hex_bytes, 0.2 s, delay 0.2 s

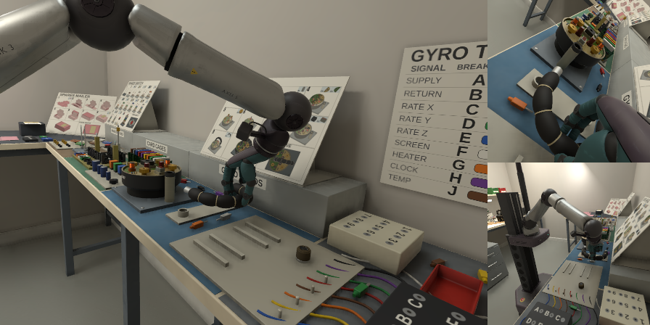R 4 217 603, 1 100 0, -72 1 69, 22, tips 15 29 124, 23 66 125, 6 66 125, -10 42 56, -22 42 51. Base. Camera 1081, 1 21 98, 100 -7 0

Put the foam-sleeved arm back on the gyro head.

83D84B6898FD70270BEDA800800800800800800800800800800800800800800800800800800
